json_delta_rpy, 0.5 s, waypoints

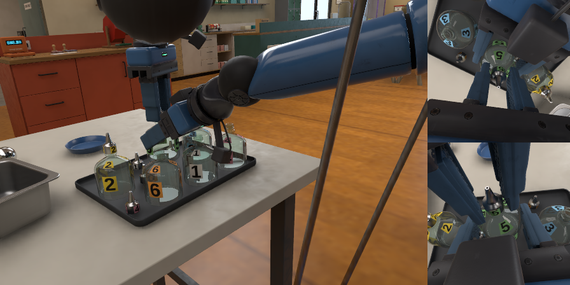R 500 168 82, 71 48 -52, 56 -83 0, 64. L 502 169 128, 0 0 -100, -76 65 1, 28. Base. Camera -109 255 282, 90 -28 -34, -32 -95 -5

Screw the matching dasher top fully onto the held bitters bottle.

{"right": {"position": {"x": -0.1, "y": -0.1, "z": 0.4}, "rotation": {"roll": 0.0, "pitch": -0.1, "yaw": 0.1}, "grip": 0.57}, "left": {"position": {"x": -0.4, "y": -0.3, "z": -0.2}, "rotation": {"roll": -0.1, "pitch": -0.2, "yaw": 65.5}}}
